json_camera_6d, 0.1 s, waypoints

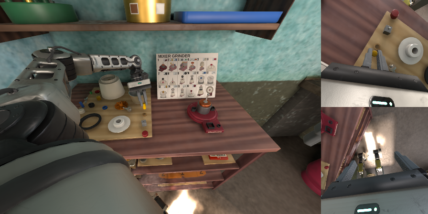R 332 86 172, 0 75 66, 75 44 -50, 110. L -90 -20 576, 20 95 23, -91 27 -32, 15. Head 42 42. Camera 435, 0 -75 -66
{"right": {"position": [0.332, 0.086, 0.172], "rotation": [0.664, -0.496, 0.560, 0.748, 0.441, -0.496], "gripper": 0.110}, "left": {"position": [-0.090, -0.020, 0.576], "rotation": [0.364, 0.145, -0.920, -0.909, 0.270, -0.317], "gripper": 0.015}, "head": [0.725, 0.725]}

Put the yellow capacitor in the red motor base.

{"right": {"position": [0.332, 0.085, 0.173], "rotation": [0.668, -0.493, 0.557, 0.744, 0.444, -0.499], "gripper": 0.110}, "left": {"position": [-0.032, -0.031, 0.567], "rotation": [0.531, 0.072, -0.845, -0.789, 0.407, -0.461], "gripper": 0.000}, "head": [0.722, 0.725]}
